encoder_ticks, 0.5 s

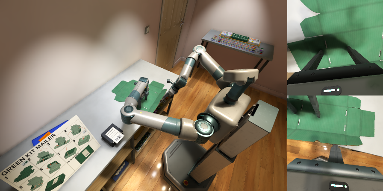R joints 105 23 -112 133 -116 72 -79, 507 -38 898, 40 11 -91, 26 -97 0, 0. L joints 88 34 -91 100 -91 88 -98, 609 152 875, -1 -1 -100, 27 -96 0, 104. Torso joints 644. Base. Camera 53 751 1845, 47 -50 -73, -71 -71 4
3245,2304,776,3557,730,2865,1152,0,3052,2429,1009,3181,1012,3049,930,104,644,0,0,2048

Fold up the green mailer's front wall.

3232,2340,796,3403,784,2737,978,0,3040,2429,1005,3173,1013,3043,910,104,643,0,0,2048
